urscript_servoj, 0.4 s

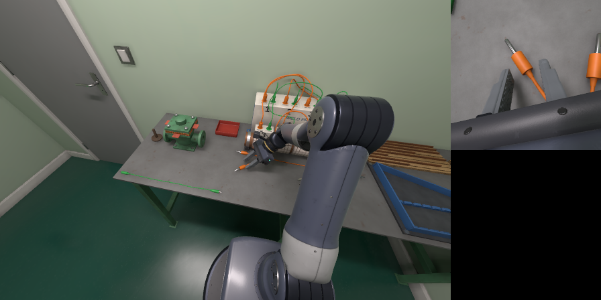R joints -3 39 90 41 71 52, 459 157 883, -23 61 -76, 94 35 0, 35. Torso joints 429. Base. Head 12 48. Camera 18 170 1453, 65 14 -74, 21 -98 0
servoj([-0.0482, 0.6778, 1.5637, 0.7096, 1.2439, 0.9051])
rq_move(173)
set_torso([0.429])
set_base([0.000, 0.000, 0.0000])
set_head([0.2094, 0.8380])

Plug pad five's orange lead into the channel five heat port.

servoj([-0.0819, 0.7029, 1.5923, 0.7328, 1.1913, 0.8834])
set_base([0.000, 0.000, 0.0004])
